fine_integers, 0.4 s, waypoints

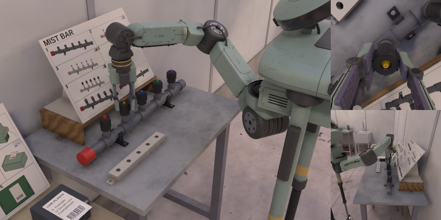R 662 163 127, 0 0 -100, 65 76 0, 35. Base. Camera -69 1019 798, 47 -71 -53, -83 -55 0
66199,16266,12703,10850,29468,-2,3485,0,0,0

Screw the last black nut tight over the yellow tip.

66167,16354,12483,22334,22073,-3,2688,-4,16,1
